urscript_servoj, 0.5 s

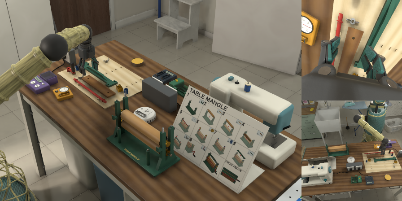R joints 124 5 60 87 -52 -70 137, 729 173 97, 0 0 -100, 95 33 0, 72. Torso joints 446. Base. Camera 345 -1745 1204, 30 76 -57, 93 -38 -1
servoj([2.1632, 0.0842, 1.0499, 1.5099, -0.9126, -1.2227, 2.3856])
rq_move(90)
set_torso([0.446])
set_base([0.000, 0.000, 0.0000])

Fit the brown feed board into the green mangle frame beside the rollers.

servoj([2.1361, 0.1448, 1.0071, 1.5517, -0.9557, -1.1824, 2.3582])
set_base([0.000, 0.000, 0.0001])
